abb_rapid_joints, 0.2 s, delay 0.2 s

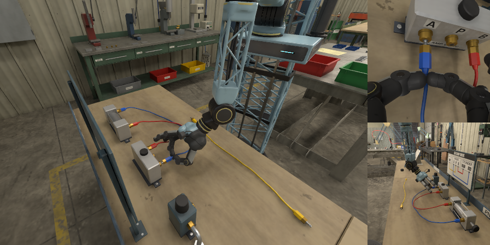R joints -9 63 0 112 55 -38 51, 743 -28 906, 50 -43 -75, -25 -90 35, 0, tips 0 -15 158, 30 94 177, 0 6 162, -30 94 177. Torso joints 739. Base. Camera 1070 328 1439, -60 -53 -60, -66 75 -1
MoveAbsJ [-9.2,62.8,0.2,111.6,55.1,-37.9,51.0], vmax, fine, tool0;
g_MoveTo 0.0;
Set_thumb [0.0,-15.0,158.4];
Set_index [30.3,94.0,176.6];
Set_middle [0.0,5.7,162.2];
Set_ring [-30.3,94.0,176.5];
Set_torso [739.0];
Set_base [0.0,0.0,0.0];

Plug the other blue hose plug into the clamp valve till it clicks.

MoveAbsJ [-9.0,63.3,-0.7,108.5,56.9,-35.5,48.0], vmax, fine, tool0;
Set_thumb [0.0,9.2,140.0];
Set_index [30.3,93.9,176.9];
Set_middle [0.0,-32.2,126.8];
Set_ring [-30.3,93.4,177.1];
